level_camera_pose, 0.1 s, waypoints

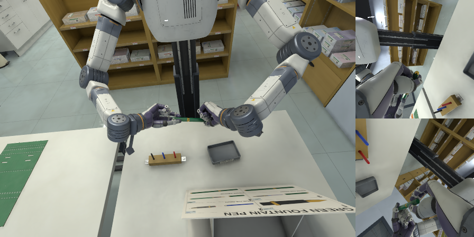R -60 521 430, 98 20 3, -12 42 90, 6, tips 16 36 124, 23 58 125, 6 57 125, -10 42 56, -22 42 51. L 29 550 427, -69 73 6, -4 4 -100, 0, tips 36 -59 113, 21 -42 66, 5 -40 64, -10 -37 59, -22 -37 55. Base. Camera 755, -9 76 64, 99 11 0
R485630358598520503488542590006t500500500i500500500m500500500r500500500l500500500 L507637357431573506496504400000t500500500i500500500m500500500r500500500l500500500 B500500500

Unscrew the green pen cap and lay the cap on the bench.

R485630357598520503484565574000t499516494i499492497m500492496r500499500 L507637357431573505496503400000t495482487i499501499
